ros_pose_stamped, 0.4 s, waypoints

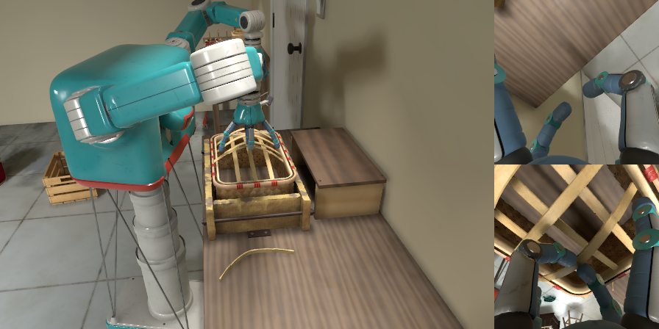R 338 -52 183, -1 -2 -100, 25 -97 1, 6, tips 0 -9 111, 76 0 122, 0 10 111, -76 0 121. L 296 385 227, 0 0 -100, -97 -25 0, 21, tips 0 17 111, 96 0 109, 0 -17 111, -96 0 109. Base. Camera 467 -929 628, -14 86 -49, 99 14 -3
right_pose: {position: {x: 0.3379, y: -0.0522, z: 0.1829}, orientation: {x: 0.992, y: 0.125, z: -0.006, w: 0.007}}
right_gripper: {position: 0.0057}
right_thumb: {thumb_x: 0.0000, thumb_y: -0.0090, thumb_z: 0.1110}
right_index: {index_x: 0.0756, index_y: 0.0000, index_z: 0.1222}
right_middle: {middle_x: 0.0000, middle_y: 0.0100, middle_z: 0.1112}
right_ring: {ring_x: -0.0759, ring_y: 0.0000, ring_z: 0.1214}
left_pose: {position: {x: 0.2960, y: 0.3850, z: 0.2265}, orientation: {x: -0.791, y: 0.611, z: 0.001, w: 0.000}}
left_gripper: {position: 0.0214}
left_thumb: {thumb_x: 0.0000, thumb_y: 0.0175, thumb_z: 0.1109}
left_index: {index_x: 0.0960, index_y: 0.0000, index_z: 0.1086}
left_middle: {middle_x: 0.0000, middle_y: -0.0173, middle_z: 0.1112}
left_ring: {ring_x: -0.0960, ring_y: 0.0000, ring_z: 0.1086}
base: {forward: 0.0000, left: 0.0000, turn_left: 0.000}

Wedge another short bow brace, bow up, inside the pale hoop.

right_pose: {position: {x: 0.3437, y: -0.0507, z: 0.1793}, orientation: {x: 0.992, y: 0.125, z: 0.026, w: 0.004}}
right_gripper: {position: 0.0000}
right_thumb: {thumb_x: 0.0000, thumb_y: -0.0020, thumb_z: 0.1059}
right_index: {index_x: 0.0755, index_y: 0.0000, index_z: 0.1222}
right_middle: {middle_x: 0.0000, middle_y: -0.0016, middle_z: 0.1030}
right_ring: {ring_x: -0.0756, ring_y: 0.0000, ring_z: 0.1215}
left_pose: {position: {x: 0.2958, y: 0.3848, z: 0.2266}, orientation: {x: -0.791, y: 0.611, z: 0.001, w: 0.000}}
left_gripper: {position: 0.0213}
left_thumb: {thumb_x: 0.0000, thumb_y: 0.0174, thumb_z: 0.1109}
left_index: {index_x: 0.0959, index_y: 0.0000, index_z: 0.1087}
left_middle: {middle_x: 0.0000, middle_y: -0.0174, middle_z: 0.1112}
left_ring: {ring_x: -0.0963, ring_y: 0.0000, ring_z: 0.1079}
